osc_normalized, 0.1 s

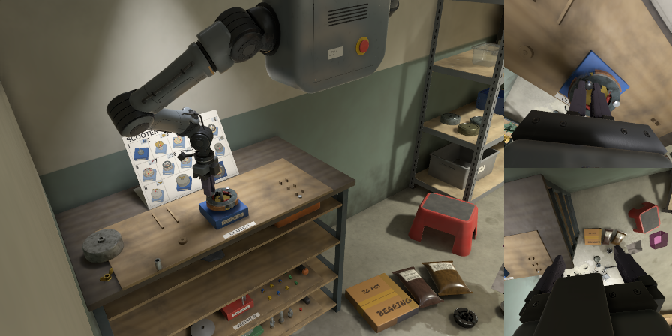R 453 -485 380, 0 0 -100, 0 -100 0, 94. L 271 284 126, 0 0 -100, 50 -87 0, 14. Base. Camera -834 756 899, 74 -44 -50, -54 -84 -7

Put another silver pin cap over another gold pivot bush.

[0.000, 0.000, 0.000, 0.000, 0.000, 0.000, -1.00, 0.000, 0.000, 0.000, 0.000, 0.000, 0.000, 1.00, 0.000, 0.000, 0.000]
